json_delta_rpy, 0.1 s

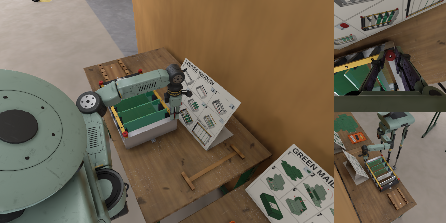R 642 303 117, 0 0 -100, -31 -95 0, 24. Base. Camera 283 -302 871, 32 61 -72, 88 -47 0

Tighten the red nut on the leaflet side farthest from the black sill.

{"arm": {"position": {"x": 0.3, "y": 0.3, "z": 0.0}, "rotation": {"roll": 0.0, "pitch": 0.0, "yaw": -10.7}, "grip": 0.00}}
